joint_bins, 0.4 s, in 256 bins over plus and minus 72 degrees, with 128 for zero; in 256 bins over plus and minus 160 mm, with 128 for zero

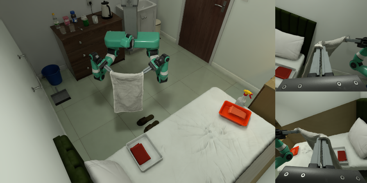R joints 21 65 121 -108 102 31, 432 -122 1143, 63 76 -17, 65 -64 -41, 3. L joints 20 65 121 -108 102 31, 433 119 1142, 63 -76 -18, -65 -64 41, 3. Torso joints 48. Base. Camera 1485 189 2087, -67 -7 -74, -8 100 -2

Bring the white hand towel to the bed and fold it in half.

128 128 128 128 128 128 0 128 128 128 128 128 128 0 128 136 182 153
